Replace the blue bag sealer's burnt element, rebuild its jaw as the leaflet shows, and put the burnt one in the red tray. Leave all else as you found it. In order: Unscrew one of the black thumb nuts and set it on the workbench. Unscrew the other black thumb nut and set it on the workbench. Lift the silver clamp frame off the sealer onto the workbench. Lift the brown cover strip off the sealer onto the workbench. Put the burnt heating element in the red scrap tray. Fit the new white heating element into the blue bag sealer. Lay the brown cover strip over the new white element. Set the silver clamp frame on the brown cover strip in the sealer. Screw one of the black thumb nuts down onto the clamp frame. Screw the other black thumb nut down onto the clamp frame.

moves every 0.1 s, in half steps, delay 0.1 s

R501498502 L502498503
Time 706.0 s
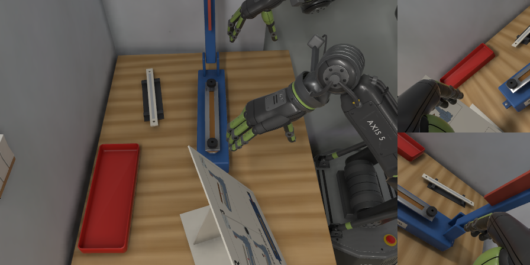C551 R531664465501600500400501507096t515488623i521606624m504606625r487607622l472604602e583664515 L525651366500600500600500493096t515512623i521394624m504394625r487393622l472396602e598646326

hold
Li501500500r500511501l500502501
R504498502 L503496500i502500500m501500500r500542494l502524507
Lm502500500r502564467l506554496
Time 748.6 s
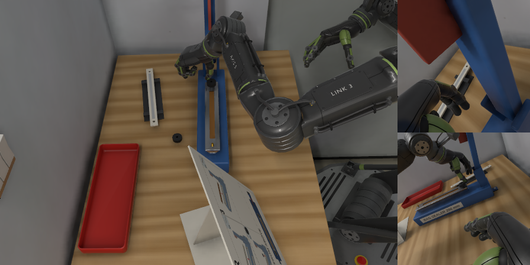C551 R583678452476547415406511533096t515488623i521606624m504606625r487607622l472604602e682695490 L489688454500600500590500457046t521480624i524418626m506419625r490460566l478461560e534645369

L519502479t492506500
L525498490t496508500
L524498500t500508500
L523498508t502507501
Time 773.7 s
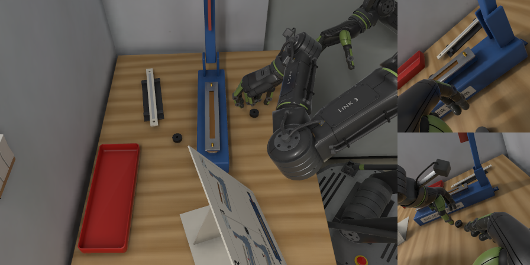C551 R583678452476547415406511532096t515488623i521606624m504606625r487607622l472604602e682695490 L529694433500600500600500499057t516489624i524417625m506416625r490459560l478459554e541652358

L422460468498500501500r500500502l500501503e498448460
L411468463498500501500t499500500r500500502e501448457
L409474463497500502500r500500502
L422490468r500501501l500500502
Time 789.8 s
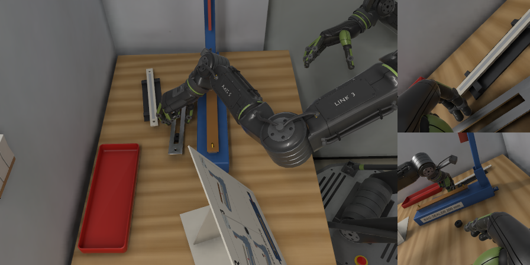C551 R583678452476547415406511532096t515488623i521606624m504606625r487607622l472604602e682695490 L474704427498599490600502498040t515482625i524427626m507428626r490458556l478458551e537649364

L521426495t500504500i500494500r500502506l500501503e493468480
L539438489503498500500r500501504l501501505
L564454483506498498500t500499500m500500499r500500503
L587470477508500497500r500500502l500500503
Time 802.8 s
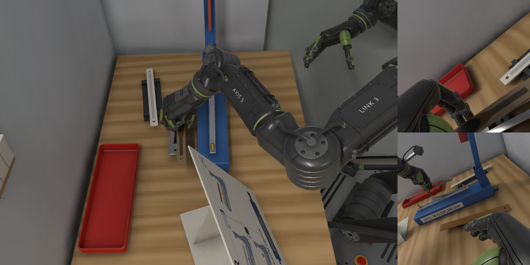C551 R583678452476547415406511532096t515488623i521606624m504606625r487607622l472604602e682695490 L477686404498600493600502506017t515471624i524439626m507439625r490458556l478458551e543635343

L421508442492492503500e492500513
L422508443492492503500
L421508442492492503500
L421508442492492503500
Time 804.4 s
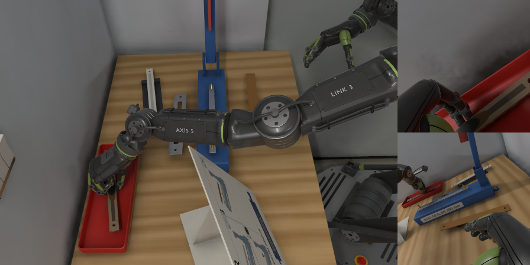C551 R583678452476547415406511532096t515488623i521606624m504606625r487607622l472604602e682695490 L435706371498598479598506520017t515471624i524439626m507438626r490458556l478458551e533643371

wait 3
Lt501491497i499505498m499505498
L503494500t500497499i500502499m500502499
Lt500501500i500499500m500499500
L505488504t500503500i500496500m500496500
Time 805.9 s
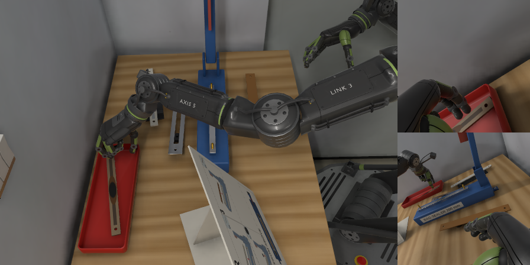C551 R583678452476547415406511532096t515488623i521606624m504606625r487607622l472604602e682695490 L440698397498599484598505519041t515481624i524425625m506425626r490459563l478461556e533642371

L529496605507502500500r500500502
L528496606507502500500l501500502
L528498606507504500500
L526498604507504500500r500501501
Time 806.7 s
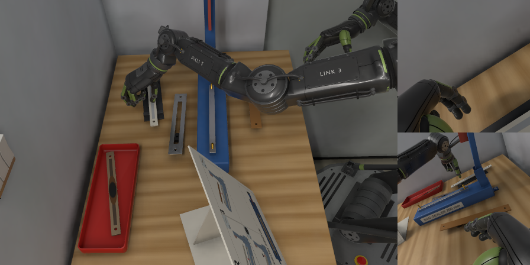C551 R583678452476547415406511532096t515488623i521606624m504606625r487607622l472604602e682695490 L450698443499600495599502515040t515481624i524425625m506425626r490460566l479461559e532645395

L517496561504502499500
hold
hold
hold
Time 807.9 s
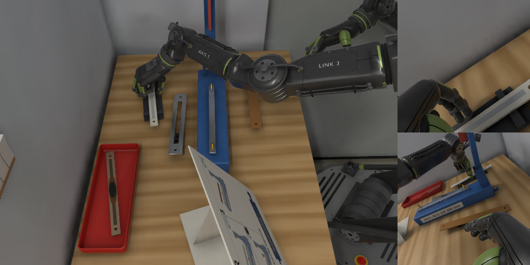C551 R583678452476547415406511532096t515488623i521606624m504606625r487607622l472604602e682695490 L454705455496600497599504513027t515475624i524432625m506433626r490460566l479461559e535647405

L503498500t500496500i500505500m500506500
Lt500496500i500505500m500506500
Lt500501500i500505500m500501499
L503498500t500498500i500501500m500503499
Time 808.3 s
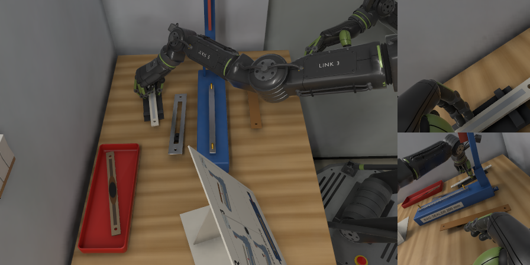C551 R583678452476547415406511532096t515488623i521606624m504606625r487607622l472604602e682695490 L454706455496600498599504513019t515472625i524438626m507438626r490460566l479461559e535647406

Lt500493498i499502499m500504498r500500499l500500499
Lt501488497i499503499m499506498r500500497l500500497
L502494499503500500500t501486496i499505498m499506497
L502490499r500500497
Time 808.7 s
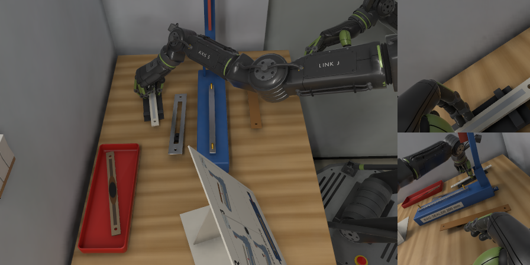C551 R583678452476547415406511532096t515488623i521606624m504606625r487607622l472604602e682695490 L454706455496600498599504513018t515472624i524438626m506439626r490460564l479461558e535647406

L503484498503500500500i499506498m500507497r500500497l501499498
L504476499l501499498
L502468499m500507498r500500497l501499498
L503464500r500499497l500500498
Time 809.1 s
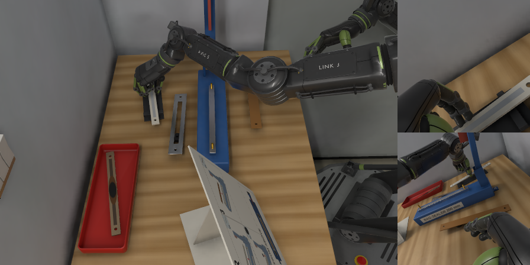C551 R583678452476547415406511532096t515488623i521606624m504606625r487607622l472604602e682695490 L454702455496600499599504513017t515471624i524438625m506439625r490460561l479460555e534647404

L503474500
Lr500499497l500500498
hold
hold
L526486474500502500500r500499499l500499499
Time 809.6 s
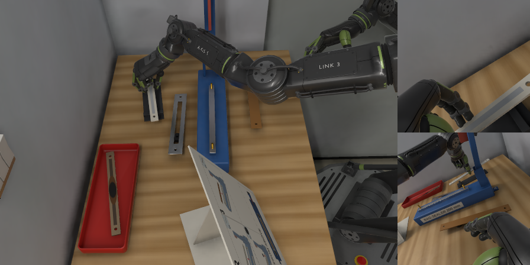C551 R583678452476547415406511532096t515488623i521606624m504606625r487607622l472604602e682695490 L453699455496600500599504513017t515471624i524438625m506439626r490459557l478460553e534646403

L548474448497504500500
L561466431497506500500
L566464430499508498500t500488497r500499499l500499499e500498391
L566466430497508500500e505488395
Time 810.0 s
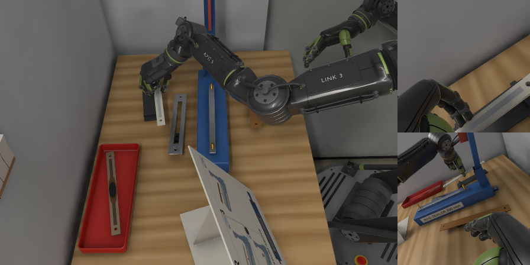C551 R583678452476547415406511532096t515488623i521606624m504606625r487607622l472604602e682695490 L461694446495600499599505511017t515471624i524438625m506439626r490458557l478459552e533648386

L568468431496506498500
L572470436496506498500
L577476442496508498500
L585484453496510498500
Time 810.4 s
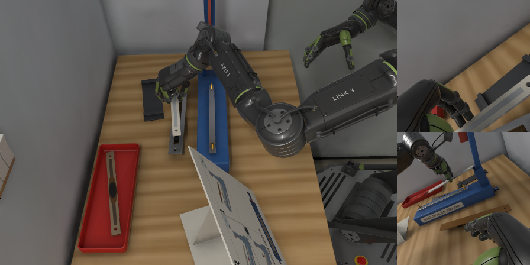C551 R583678452476547415406511532096t515488623i521606624m504606625r487607622l472604602e682695490 L475688432495600497600505505017t515471624i524438625m506439626r490458556l478458551e535645365

L591492461496510498500
L589500470496510498500
L580508477496508498500
L552508487
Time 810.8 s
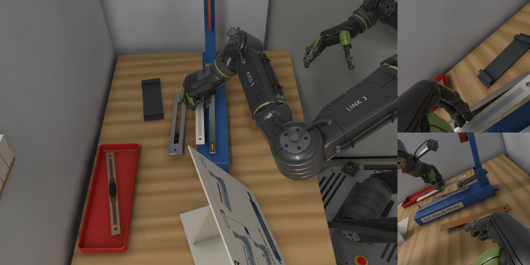C551 R583678452476547415406511532096t515488623i521606624m504606625r487607622l472604602e682695490 L493686423495600495600505498017t515471624i524439625m506439626r490458556l478458551e540642351

L524502495499502498500
hold
hold
L500498503
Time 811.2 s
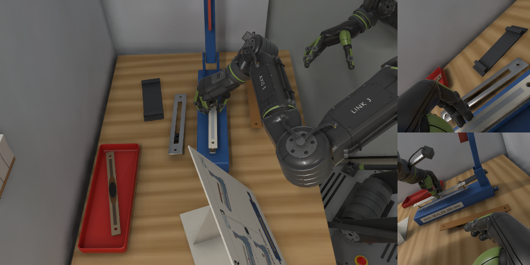C551 R583678452476547415406511532096t515488623i521606624m504606625r487607622l472604602e682695490 L500687421495600494600505496017t515471624i524439625m506439626r490458556l478458551e542641348

L500496503
L500496503
L501498502
L503502500
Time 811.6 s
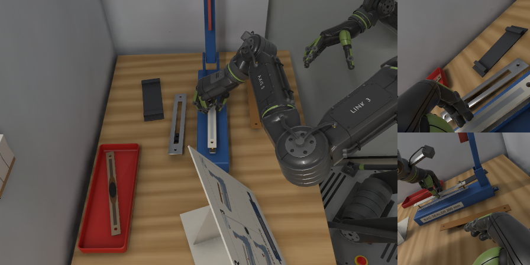C551 R583678452476547415406511532096t515488623i521606624m504606625r487607622l472604602e682695490 L499687422495600494600504496017t515471624i524439625m506439626r490458556l478458551e541641348

L503504500
L503502500
hold
hold
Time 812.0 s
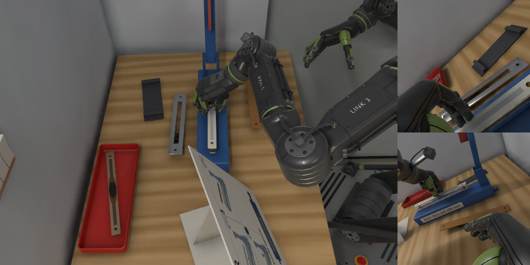C551 R583678452476547415406511532096t515488623i521606624m504606625r487607622l472604602e682695490 L499688422495600494600504496017t515471624i524439625m506439626r490458556l478458551e541642348

hold
L503502500500498500500
L503506500
L504508502
L503506500e499494498
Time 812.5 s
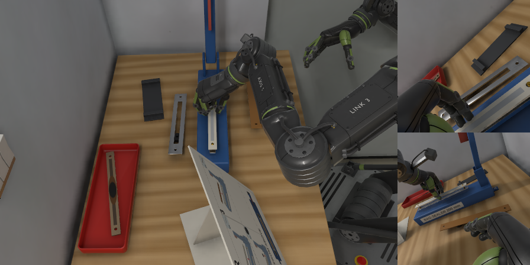C551 R583678452476547415406511532096t515488623i521606624m504606625r487607622l472604602e682695490 L499690422496600494600504497017t515471624i524439625m506439626r490458556l478458551e541642348

L503506500
L502506499503500500500
L503508500
L503506500
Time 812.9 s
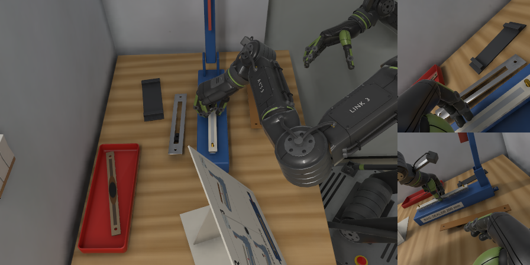C551 R583678452476547415406511532096t515488623i521606624m504606625r487607622l472604602e682695490 L499692422496600495600504497017t515471624i524439625m506439626r490458556l478458551e542642348

hold
L503500500
hold
hold
L503496500t501491498i500504499m500506498
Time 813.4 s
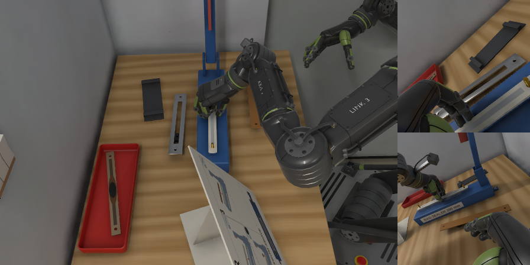C551 R583678452476547415406511532096t515488623i521606624m504606625r487607622l472604602e682695490 L499693422495600495600504497017t515471624i524439625m506439626r490458556l478458551e542642348

L503494500t500497499i500501499m500502499
Lt500501500i500499500m500499500
L503490500t500503500i500497500m500497500
L509472506t500505500i500495500m500495500
L522456516t500516500i500483500m500481499r500500503l501502502
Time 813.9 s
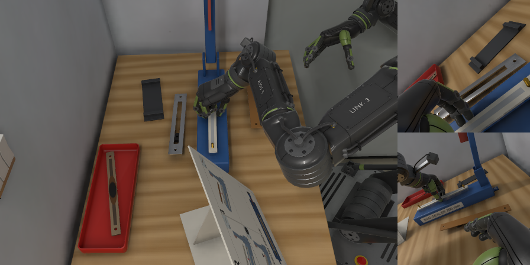C551 R583678452476547415406511532096t515488623i521606624m504606625r487607622l472604602e682695490 L499692422496600495600504497021t515473624i524437625m507437626r490458556l478458551e542642348

L545470534497500500500t500513500r500501504l500501503
L562498549494498499500m500487499r500502507l500501504
L573518560493498497500m500497500r500500504l500501503
L579524564495498496500r500500504l501503504
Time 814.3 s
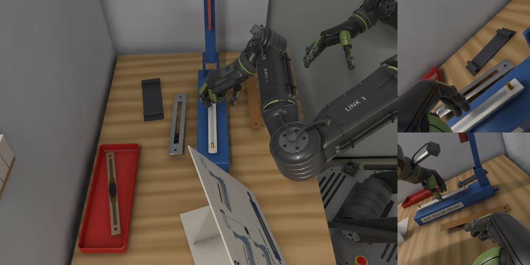C551 R583678452476547415406511532096t515488623i521606624m504606625r487607622l472604602e682695490 L507687428496600493600504497051t515486625i524421625m507420625r490459560l478459554e539645354

L580526563496498498500r500500502l501502503e494546581
L579528561494498499500l501500504
L570534556t500499500r500500502l500500502
L557538545497498500500r500500502
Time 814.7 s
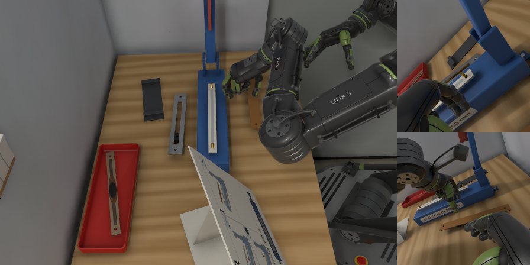C551 R583678452476547415406511532096t515488623i521606624m504606625r487607622l472604602e682695490 L524694442498599490600502499053t515487624i524420625m507420626r490459564l479461558e538656372

L532526524l500500501
L513508508r500501501
hold
hold
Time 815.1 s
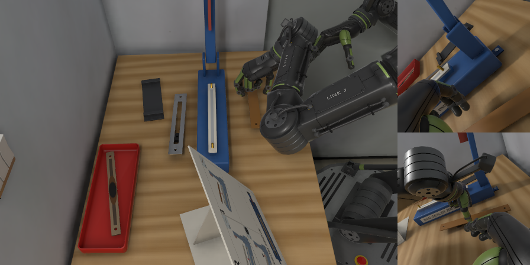C551 R583678452476547415406511532096t515488623i521606624m504606625r487607622l472604602e682695490 L531699448498599488600502500052t515487624i524420625m507420626r490459566l479461560e540661380

hold
hold
L501514502502502499500t500495500i500505500m500506500
L500530503503504500500
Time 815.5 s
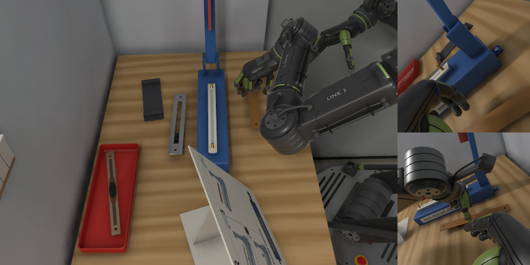C551 R583678452476547415406511532096t515488623i521606624m504606625r487607622l472604602e682695490 L532699448498599489600502499052t515487624i524420625m507420626r490460566l479461560e540661380

L501532502t500495500i500505500m500506500
L503522500t500496500i500505500m500506500
L503514500t500496500i500505500m500506500
L501506502t500496500i500505500m500506500
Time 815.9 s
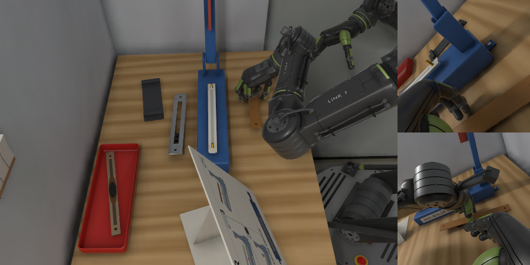C551 R583678452476547415406511532096t515488623i521606624m504606625r487607622l472604602e682695490 L531706448498599489600502498038t515481625i524427625m507428626r490460566l479461560e542663379

Lt500496500i500505500m500506500
Lt500495500i500505500m500506500
Lt500495500i500505500m500506500
Lt500500499i500505500m500501499
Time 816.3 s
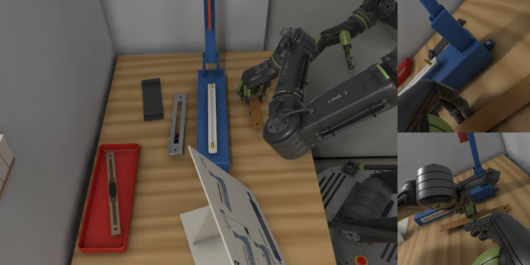C551 R583678452476547415406511532096t515488623i521606624m504606625r487607622l472604602e682695490 L531707449498599489600502498028t515477625i524433625m507434626r490460566l479461560e542664378

Li500505500
L502498499502500499500t500494499i499501500m499504499
L502494499t501488498i499501499m499506498r500500498l500500498
L502490499504500499500t501484497i499503498m499508498r500500497l501500497
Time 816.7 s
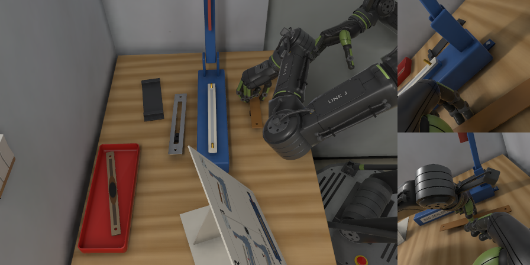C551 R583678452476547415406511532096t515488623i521606624m504606625r487607622l472604602e682695490 L531707449498599490600501498027t515477624i524435626m506435626r490460566l479461560e542664378

L502484499i499505498e494490495
L502480499t500487497r500500497l501499497
L502470499m500508497r500500497
L503466500i500505499l500500498
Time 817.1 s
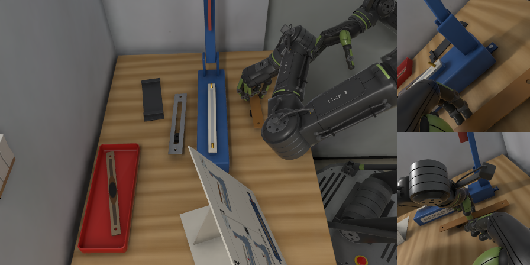C551 R583678452476547415406511532096t515488623i521606624m504606625r487607622l472604602e682695490 L531703449499600492600501498025t515476624i523435625m506436626r491460562l479461556e541662377

L503476500r500500497l500500498
hold
Lr500500497l500499498
hold
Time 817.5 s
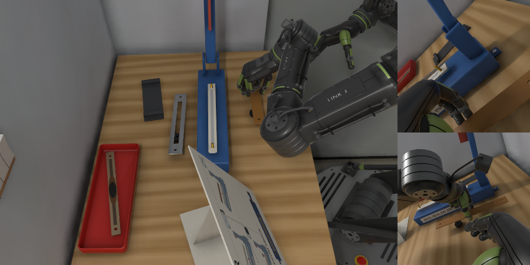C551 R583678452476547415406511532096t515488623i521606624m504606625r487607622l472604602e682695490 L531700449499600492600501498025t515476624i524435625m506436626r491460559l479460554e540661378

L496494495
L472480476501500502500r499499499l500499498
L445466451502502503500
L433460438
L431460436504502502500r500499499l500499499e496444419
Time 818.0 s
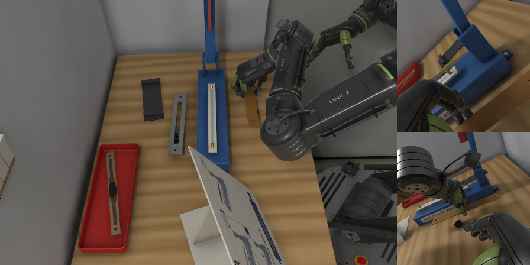C551 R583678452476547415406511532096t515488623i521606624m504606625r487607622l472604602e682695490 L525696444498600493600502497025t515476624i524435625m506436626r490459557l478459552e539657371

L431460439504502502500e500440421
L431460439502502503500
L432460441502502503500r500498499
L437466444
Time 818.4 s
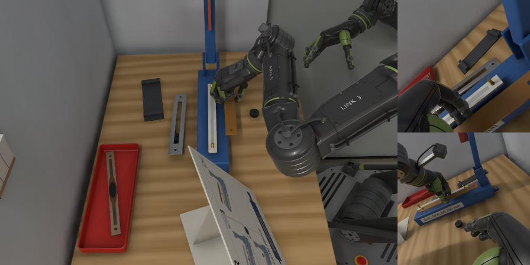C551 R583678452476547415406511532096t515488623i521606624m504606625r487607622l472604602e682695490 L509688430496600495600504496025t515476624i524435625m506436626r490459556l478458551e539645355

L456490460501500502500
L478514479
L493516493
hold
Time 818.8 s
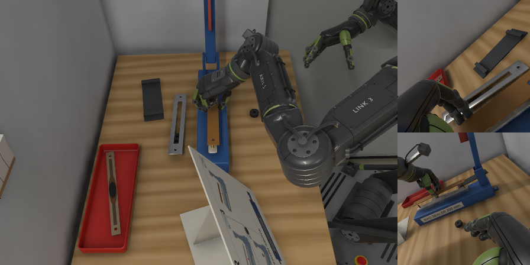C551 R583678452476547415406511532096t515488623i521606624m504606625r487607622l472604602e682695490 L499686421495600496600505495025t515476624i524435625m506436626r490457556l478458551e542639346

hold
hold
L504500502
L502502503
L502502503498500501500
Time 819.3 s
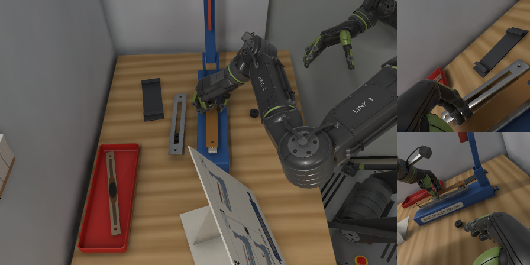C551 R583678452476547415406511532096t515488623i521606624m504606625r487607622l472604602e682695490 L499687421495600496600505495025t515476624i524435625m506436626r490457556l478458551e542639346

L503502500
L503504500t500488498m500509496
L503506500
hold
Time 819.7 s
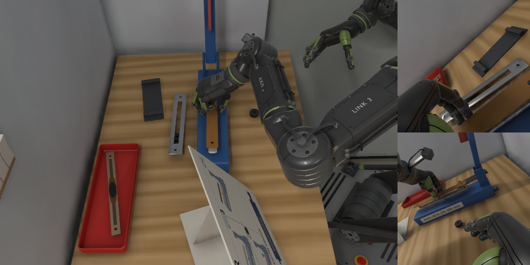C551 R583678452476547415406511532096t515488623i521606624m504606625r487607622l472604602e682695490 L499688421494600495600505495025t515476624i524435625m506436626r490457556l478458551e542640347

hold
hold
L502498499500498500500
L500498500
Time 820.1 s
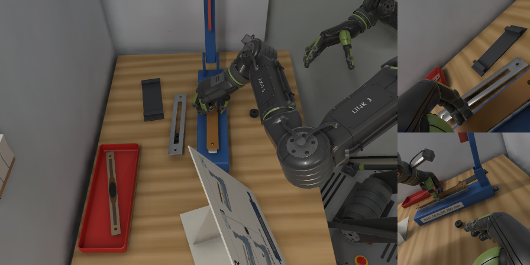C551 R583678452476547415406511532096t515488623i521606624m504606625r487607622l472604602e682695490 L499689421495600495600505495025t515476625i524435625m507436625r490457556l478458551e542640347

L500500500
L501502502
L503502500500498500500
L503502500
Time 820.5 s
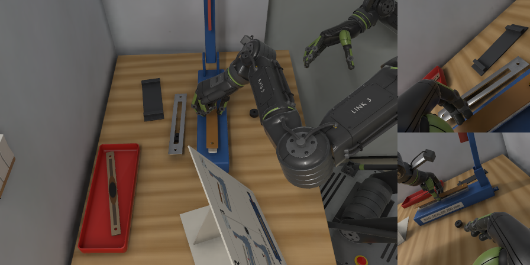C551 R583678452476547415406511532096t515488623i521606624m504606625r487607622l472604602e682695490 L499690421495600495600505496025t515476625i524435625m507436625r490457556l478458551e542641347

L503500500500500500500
L504498499500502500500
hold
L503496500
